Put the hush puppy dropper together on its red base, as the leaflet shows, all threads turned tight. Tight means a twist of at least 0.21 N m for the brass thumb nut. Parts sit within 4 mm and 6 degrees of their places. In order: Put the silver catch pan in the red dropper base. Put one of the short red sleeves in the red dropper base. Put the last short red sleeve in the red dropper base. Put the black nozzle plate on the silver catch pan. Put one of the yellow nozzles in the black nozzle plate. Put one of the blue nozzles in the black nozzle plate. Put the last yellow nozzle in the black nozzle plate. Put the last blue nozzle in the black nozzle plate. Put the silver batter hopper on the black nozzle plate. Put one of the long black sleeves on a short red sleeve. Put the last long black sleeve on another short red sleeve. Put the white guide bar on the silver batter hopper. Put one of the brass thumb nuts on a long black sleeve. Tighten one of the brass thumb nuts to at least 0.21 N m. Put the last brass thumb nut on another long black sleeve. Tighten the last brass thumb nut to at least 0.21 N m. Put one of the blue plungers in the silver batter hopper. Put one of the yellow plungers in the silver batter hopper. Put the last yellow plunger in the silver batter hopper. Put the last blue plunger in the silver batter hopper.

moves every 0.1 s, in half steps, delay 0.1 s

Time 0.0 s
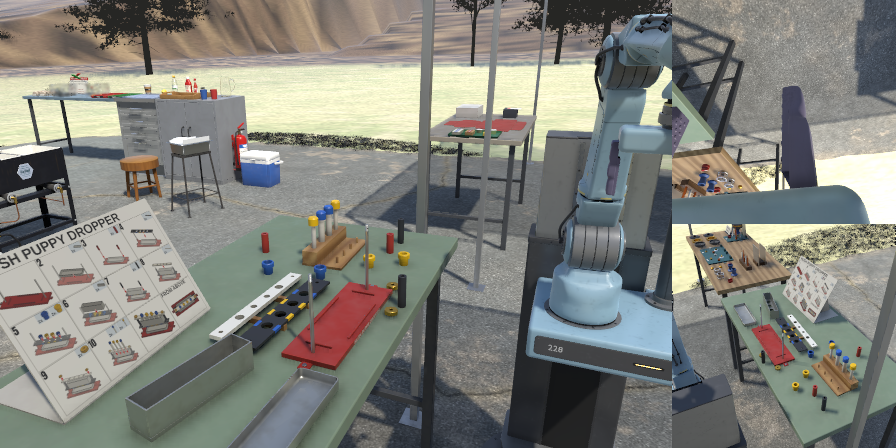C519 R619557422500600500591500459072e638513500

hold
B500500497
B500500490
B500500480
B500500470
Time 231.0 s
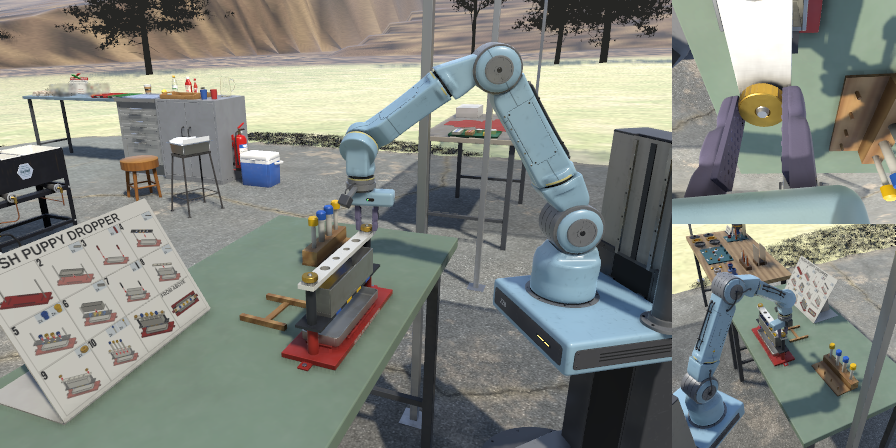C519 R515609540500600500402500521027e585517533

hold
hold
hold
hold
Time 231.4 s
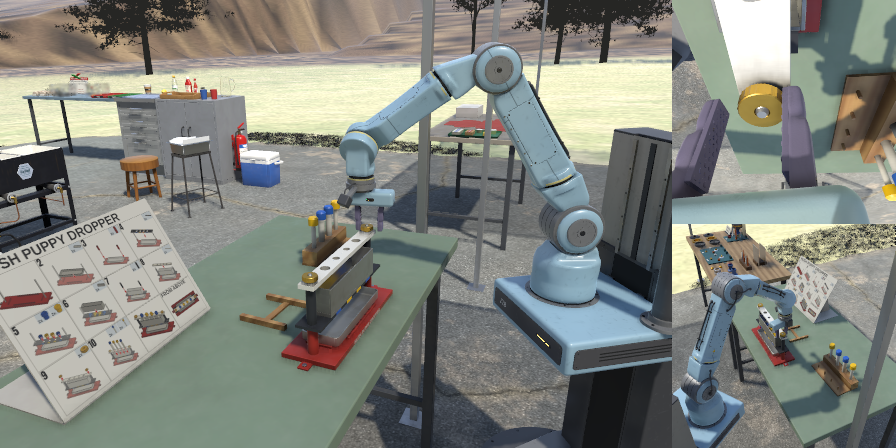C519 R514609540500600500403500523040e585517533

hold
R499490502500500500504
R496480502
R495464506
R492454512497502500500
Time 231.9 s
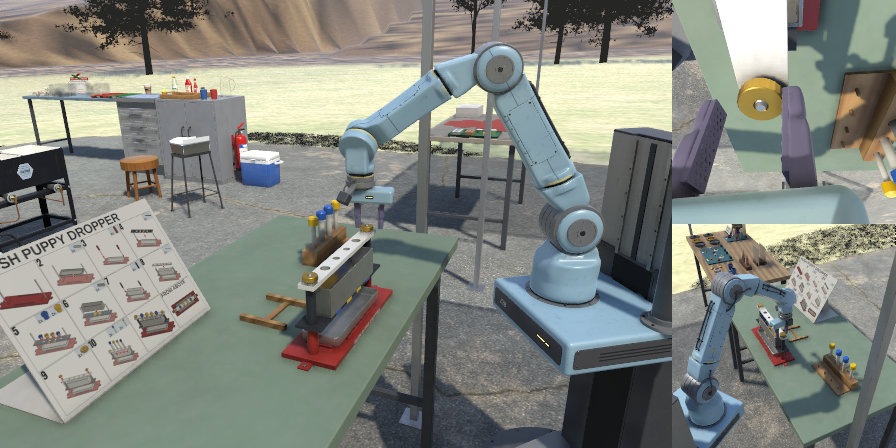C519 R514606540500600500403500523044e586516533

R488462527496506502500
R484480541494508500500
R472500560492512501500
R464512577489516504500
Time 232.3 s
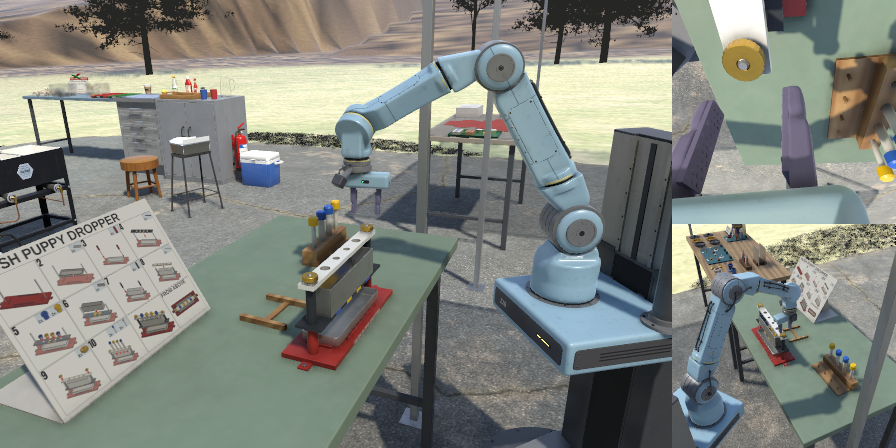C519 R511599547499600496404500528044e584518537

R461520590488518505500
R458524596486518507500
R457526597486518507500
R457524597486520507500
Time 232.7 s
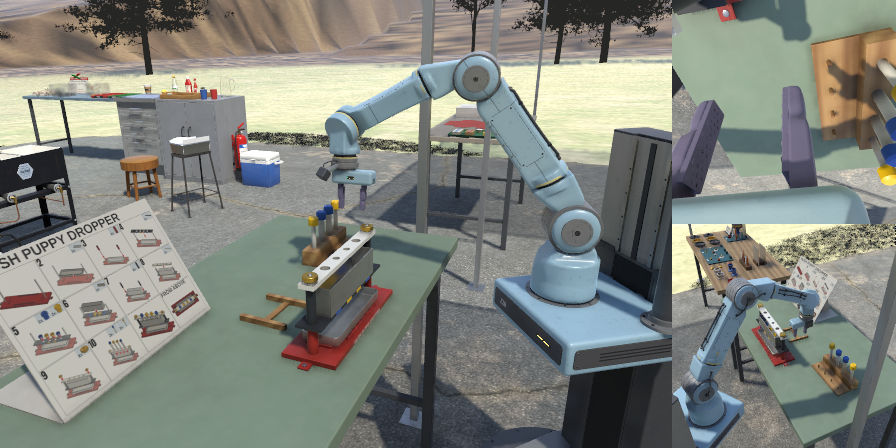C519 R502603567494599487408500540044e575525549

R457522597488520508500
R457524597488518508500
R458524593488518508500
R459522589488518508500
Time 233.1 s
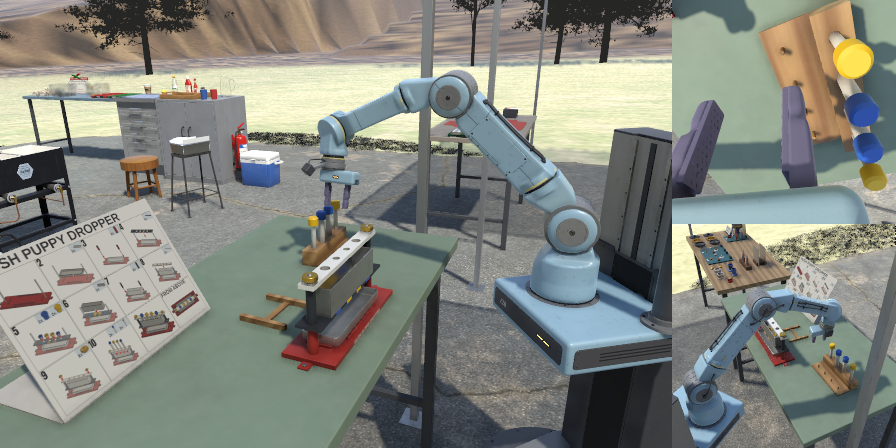C519 R492608588487597479415500553044e566538563

R467518577491514508500
R473514563494512508500
R482508540496508505500
R489506522497506503500
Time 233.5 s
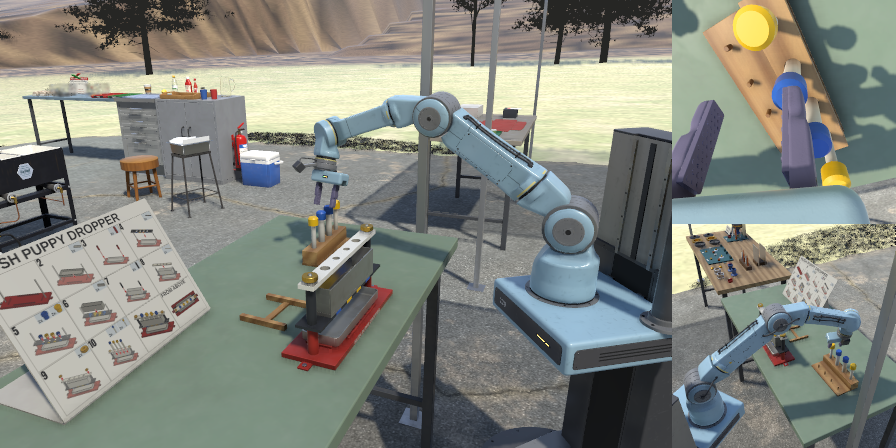C519 R485612603479594474421500562044e562549573

R494504510
hold
hold
hold
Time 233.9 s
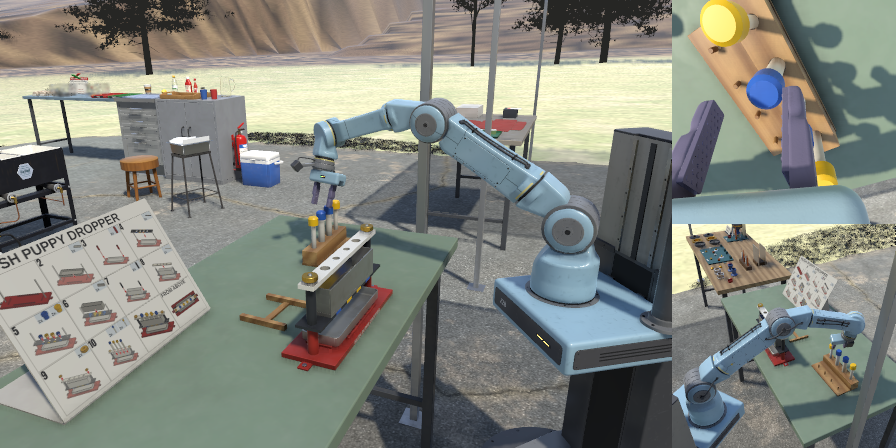C519 R484613605478594473423500563044e562550574

hold
R500510500
R502520501
R502522501
R503520500
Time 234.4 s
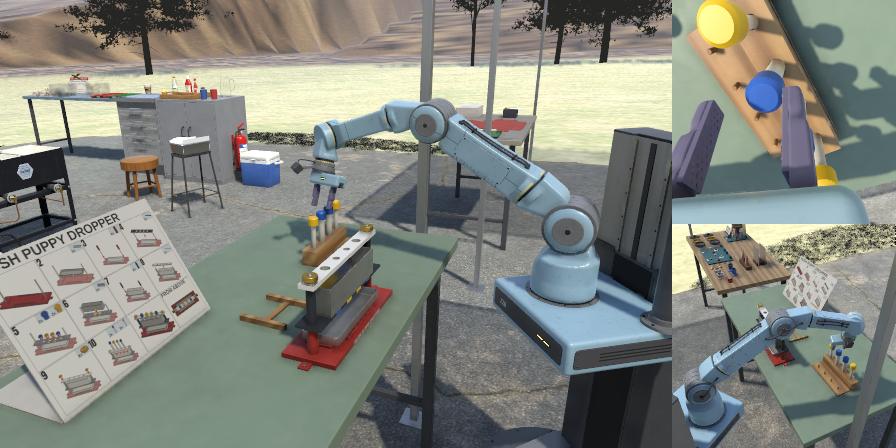C519 R484615605478594473423500563044e561551575

R500524500
R500526500
R501522498
R503514497
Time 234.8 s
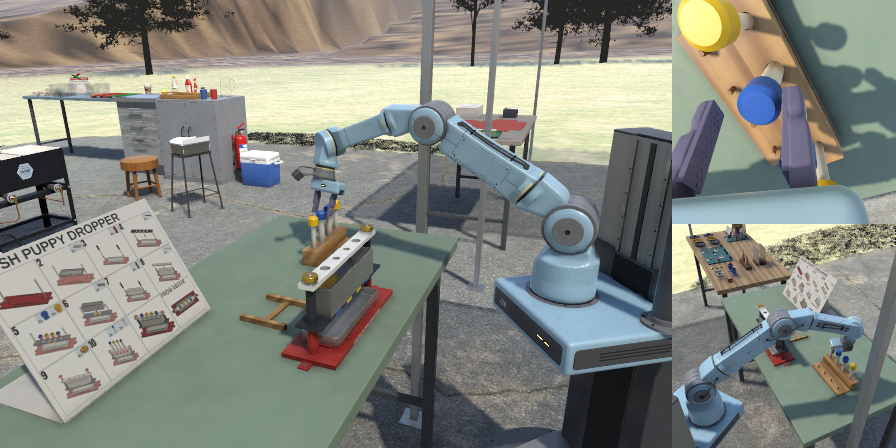C519 R484620605478594473423500563044e561552575

R503508497
hold
hold
hold
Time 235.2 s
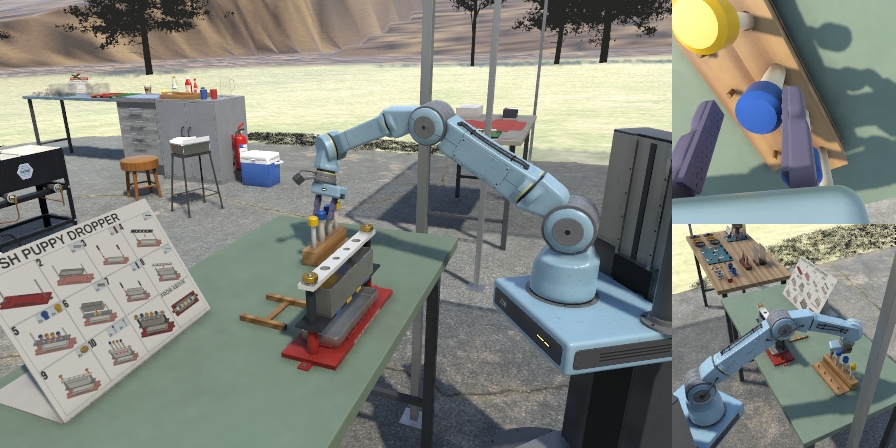C519 R485622605478594474423500563044e561551575

R500500500500500500476
hold
hold
hold
hold
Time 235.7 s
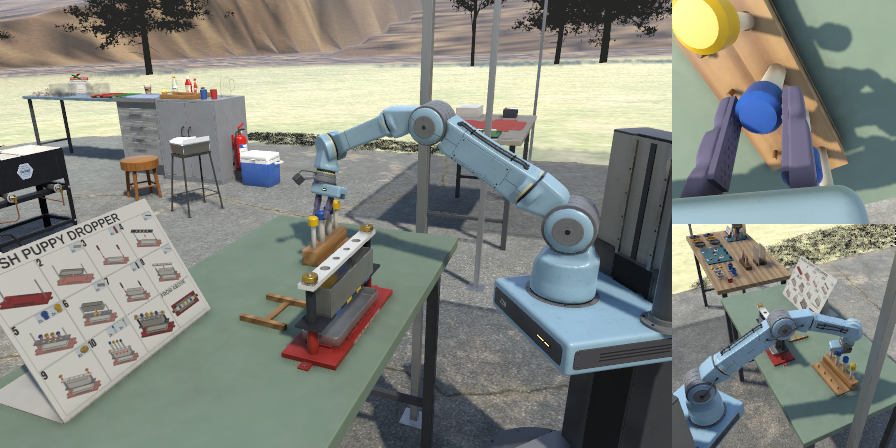C519 R485622605478594473423500563028e561551575

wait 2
R499500502500500500490
hold
R500500500
hold
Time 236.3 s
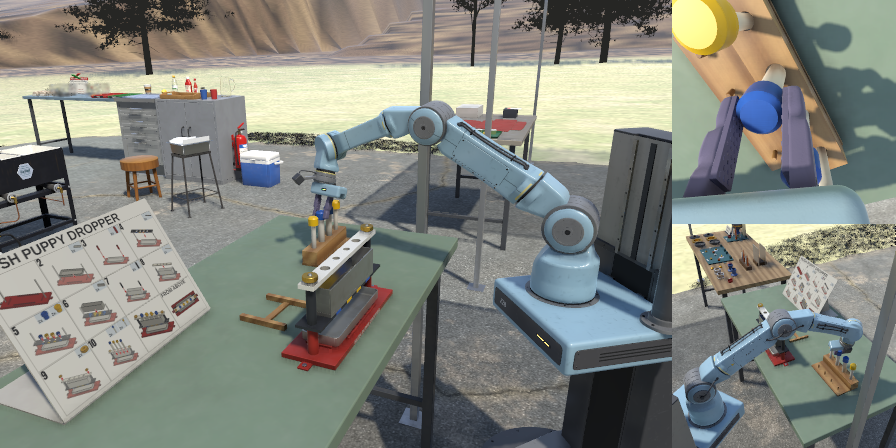C519 R485622605478594473423500563027e561552575

hold
hold
R500490500
R500478500
R500458500
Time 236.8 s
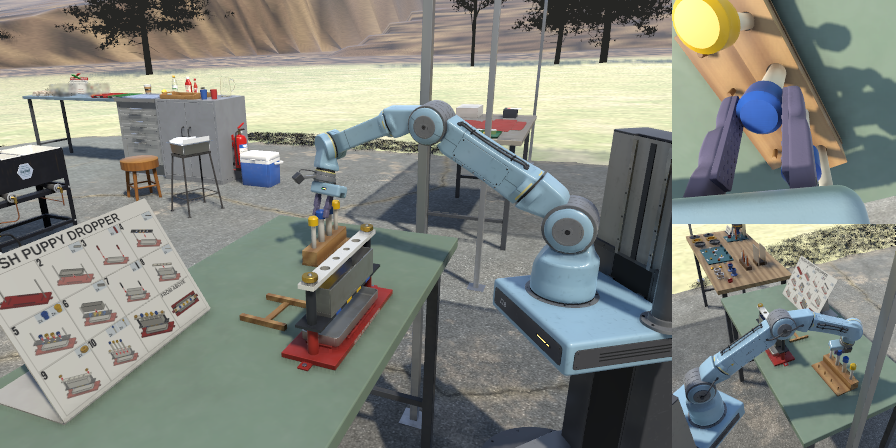C519 R485620605478594473423500563027e561551575

R500438497
R502414491
R507404482
R509400468
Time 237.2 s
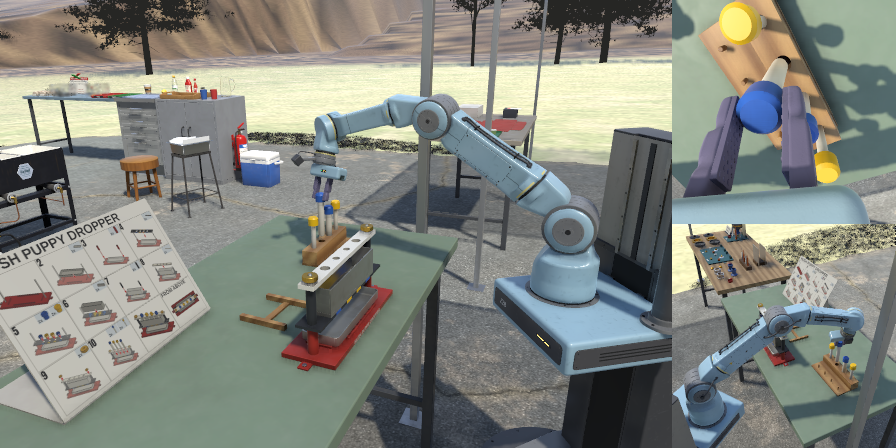C519 R485602603478594474422500563027e564545572

R513404454
R515414442
R519430435
R522454422
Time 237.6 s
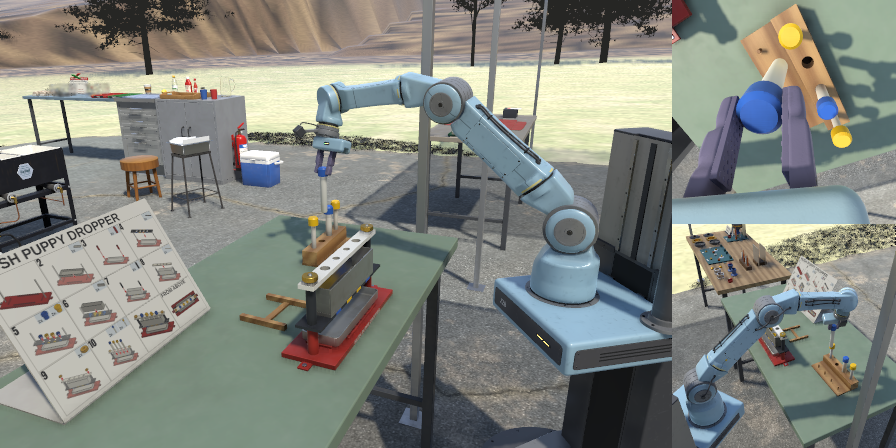C519 R489584591478594474423500563027e570534563

R528466405
R530474397
R530478397e551450446
R530480397
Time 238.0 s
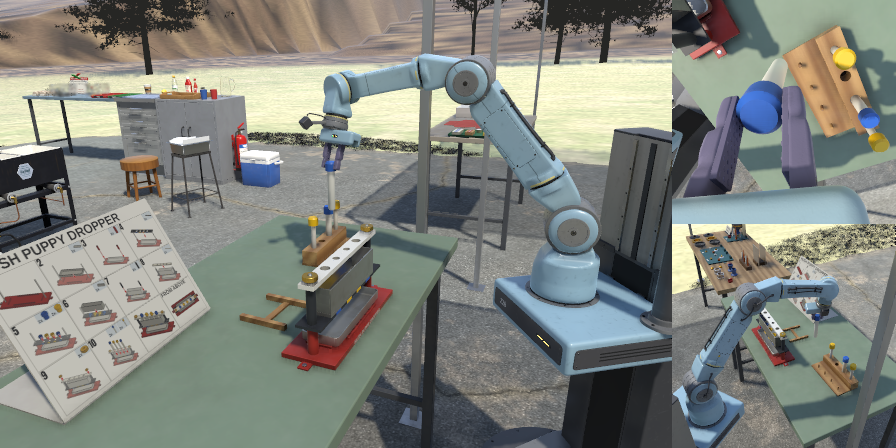C519 R495578569478594474423500563027e580522550

R531478395
R531478392
R528482396
R529496401
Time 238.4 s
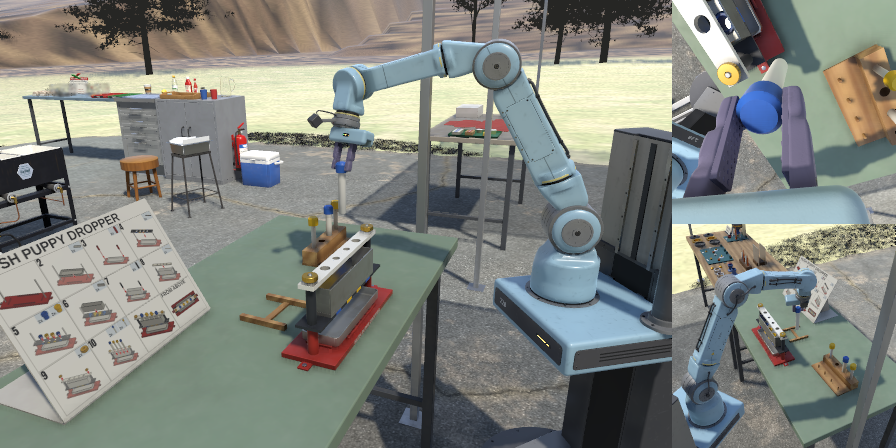C519 R502574546478594474423499563027e591514539

R528510405
R523520420
R516524438
R511520459
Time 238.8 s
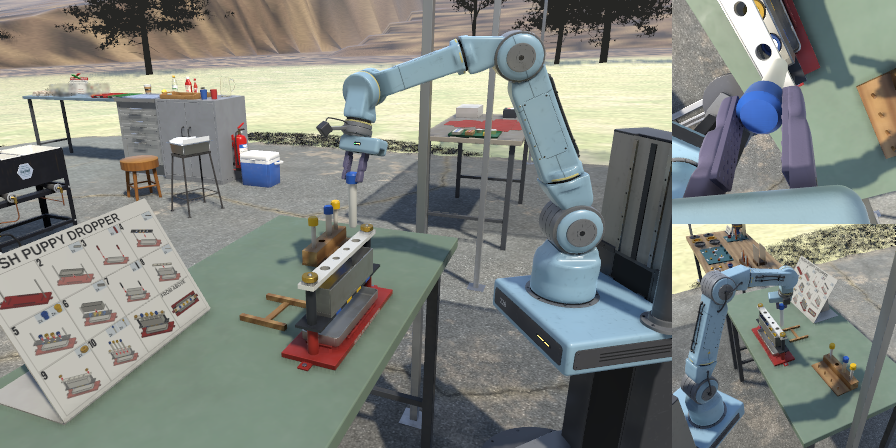C519 R507577529478594474423500563027e597511533

R508514475
R503506490
hold
hold
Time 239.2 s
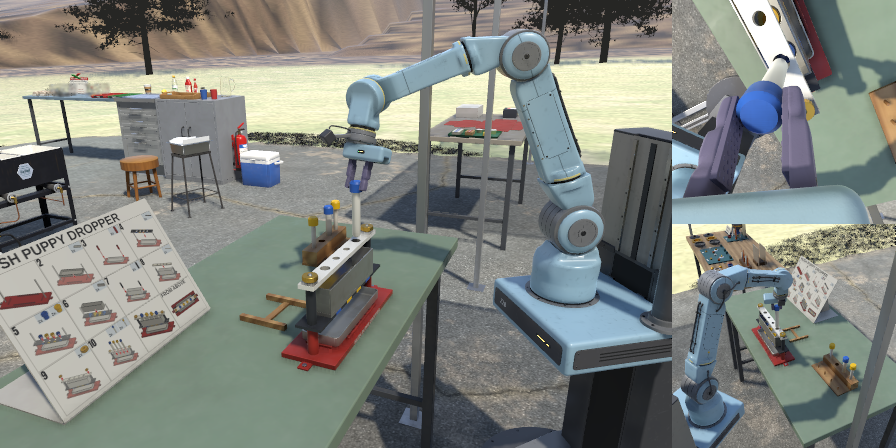C519 R508579525478594473423500563027e598511532

hold
R500506500
R499512502499500502500
R499512502
R500510500
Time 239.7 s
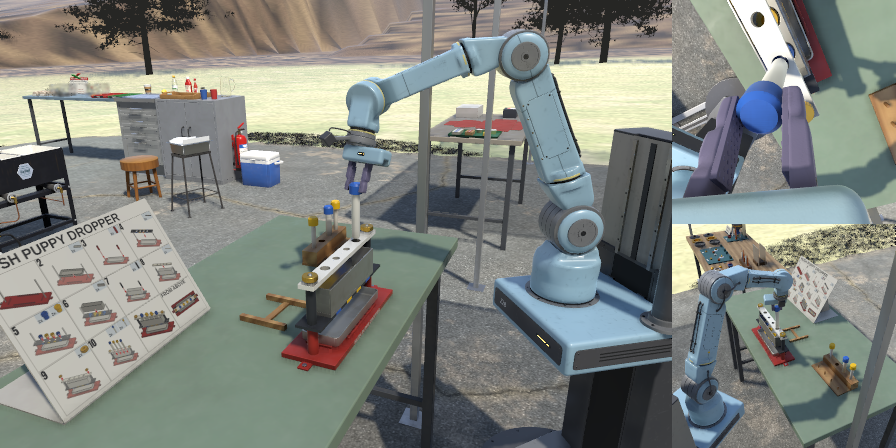C519 R508581526478594473422500563027e597511532

R500510500
R500516500
R500528500
R500542500
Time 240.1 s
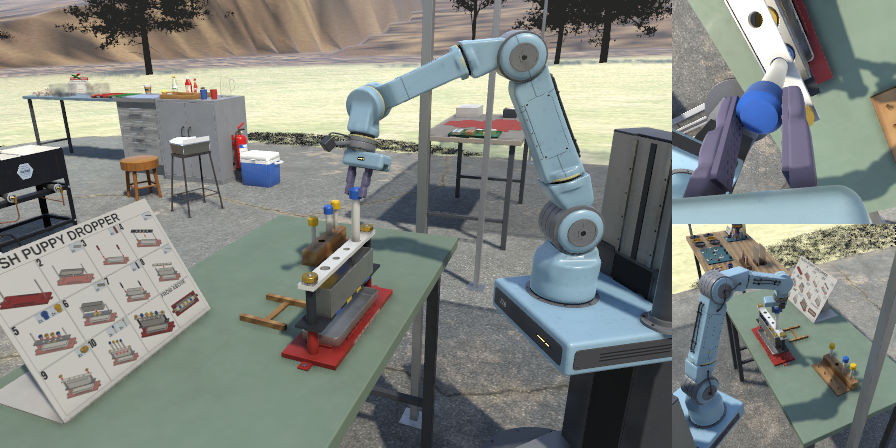C519 R508585526477594473422500563027e596512532

R500558500
R500568500
R500572500
R502566501
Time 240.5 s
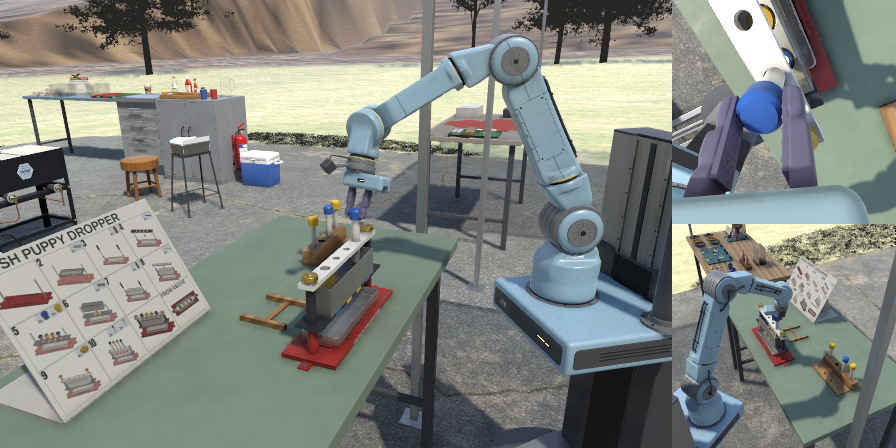C519 R508599525478594473422500563027e591514532

R502552501
R500536500
R500522500
R502512501
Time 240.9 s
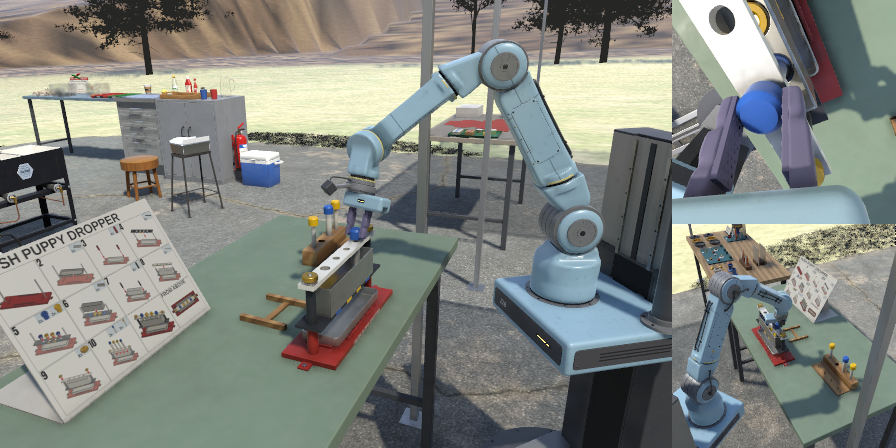C519 R508608526478594473423500563027e587516533

hold
hold
R500502500500500500512
hold
hold
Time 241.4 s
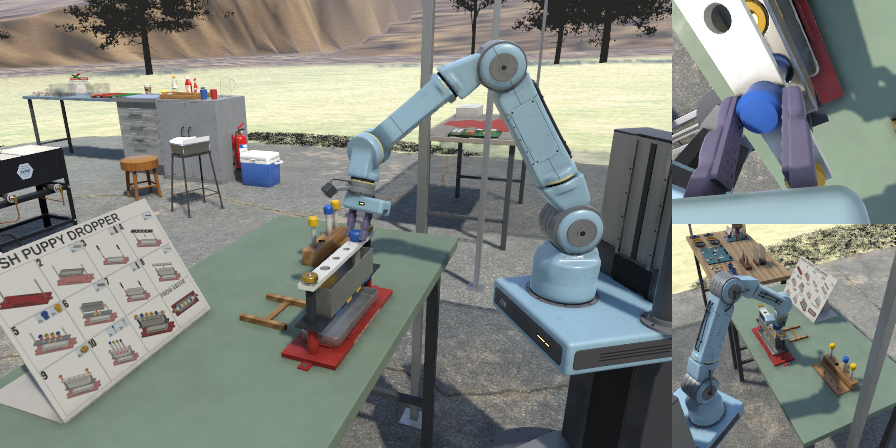C519 R508609526478594473423500563033e587516533

hold
hold
hold
R497490500500500500504
R496478502
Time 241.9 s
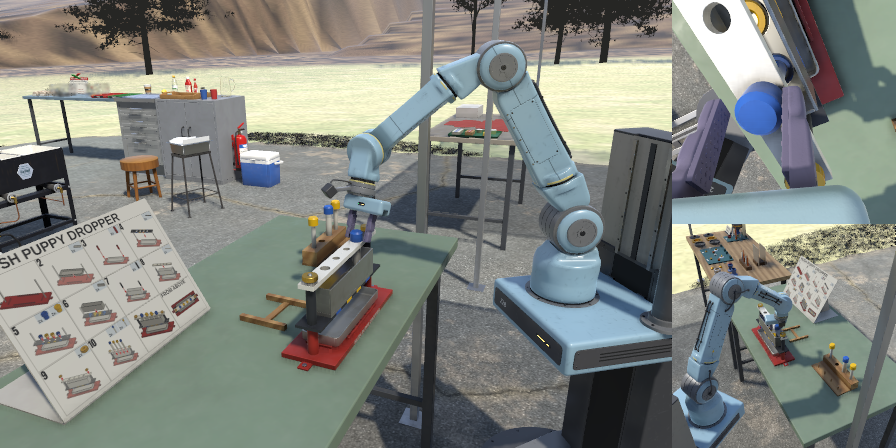C519 R508608526478594473423500563040e587516533

R496460505
R498448509
R499452520500502500500
R496466533
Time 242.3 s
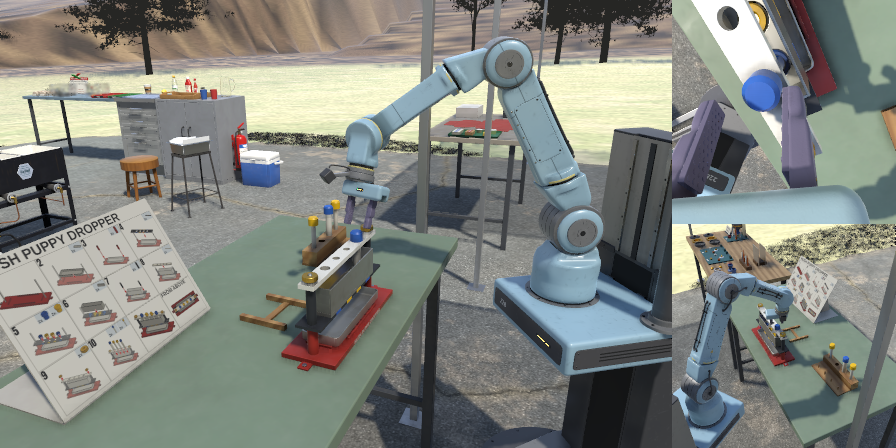C519 R507598528477594473423500564043e591514533

R493486554500504500500
R491504576500506500500e488506532
R489514593500506500500e481512541
R489516603500508500500
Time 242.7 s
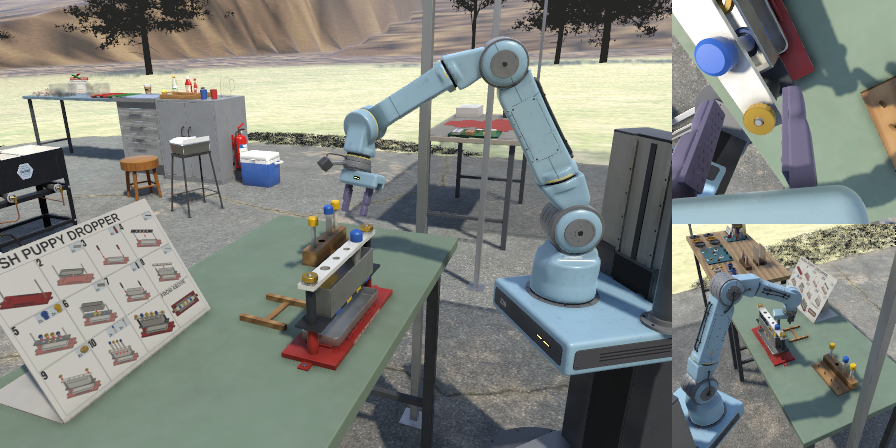C519 R505598543476594474425500566043e589515539

R488518607500508500500
R488518607500508500500
R489520609501508498500
R488520610501508498500
